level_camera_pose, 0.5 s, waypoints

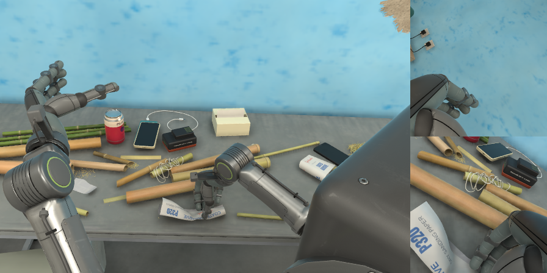R 37 822 811, -7 98 -18, -29 15 94, 21, tips 18 36 147, 25 75 148, 5 74 147, -14 72 144, -33 75 130. L -215 349 678, 50 -15 85, 86 0 -50, 114, tips 18 13 147, 25 -124 148, 5 -124 149, -15 -125 145, -33 -123 122. Camera 1641, 3 57 82, 100 -5 0
R509705453493598482471515594021t500500500i500500500m500500500r500500500l500500500 L446587420550485585586500450114t500500500i500500500m500500500r500500500l500500500

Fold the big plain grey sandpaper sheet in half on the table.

R510708453489599496470501596016t500505499i500499500m500500502l500499500
